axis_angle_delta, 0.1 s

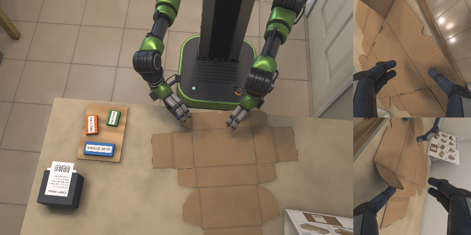R 616 -163 85, 61 65 -45, 31 33 89, 66, tips 0 -42 146, 12 41 146, -12 41 146. L 598 42 40, 42 -30 -86, -69 51 -52, 66, tips 0 42 145, 12 -41 146, -12 -41 146. Base. Camera 1063 -115 1193, -37 -5 -93, -10 99 -2

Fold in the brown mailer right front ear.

right position: -0.2 1.6 0.8; rotation: 0.83 0.18 0.52 0.2; gripper: 6.6; thumb: 0.0 0.1 0.0; index: 0.0 0.1 0.0; middle: 0.0 0.1 0.0
left position: 0.0 -0.1 -0.6; rotation: -0.78 -0.62 0.01 0.8; gripper: 7.1; thumb: 0.0 0.5 0.0; index: 0.0 0.0 0.0; middle: 0.0 0.0 0.0
base: 0.0 0.0 0.0
